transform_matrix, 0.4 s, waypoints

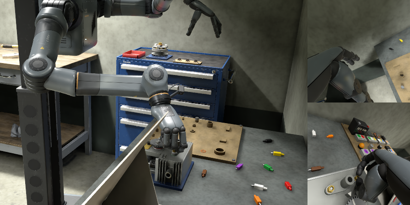R 519 -541 84, 5 -3 -100, 46 -89 5, 0, tips 17 35 107, 25 56 109, 6 44 66, -13 42 59. L 605 -11 363, 0 0 -100, -100 0 0, 96, tips 17 13 122, 29 -106 123, 6 -107 125, -18 -107 121. Base. Camera 523 -1417 522, -7 95 -32, 99 9 4
right matrix: 0.888 0.458 0.047 0.519 0.460 -0.888 -0.031 -0.541 0.027 0.049 -0.998 0.084; gripper: 0.000; thumb: 0.017 0.035 0.107; index: 0.025 0.056 0.109; middle: 0.006 0.044 0.066; ring: -0.013 0.042 0.059
left matrix: 0.000 -1.000 0.000 0.605 -1.000 0.000 0.000 -0.011 0.000 0.000 -1.000 0.363; gripper: 0.096; thumb: 0.017 0.013 0.122; index: 0.029 -0.106 0.123; middle: 0.006 -0.107 0.125; ring: -0.018 -0.107 0.121
base: 0.000 0.000 0.000

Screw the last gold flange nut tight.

right matrix: 0.998 0.048 0.036 0.519 0.050 -0.997 -0.050 -0.541 0.034 0.052 -0.998 0.083; thumb: 0.017 0.034 0.107; index: 0.025 0.057 0.109; ring: -0.013 0.042 0.058
left matrix: 0.000 -1.000 -0.001 0.606 -1.000 0.000 0.000 -0.012 0.000 0.001 -1.000 0.363
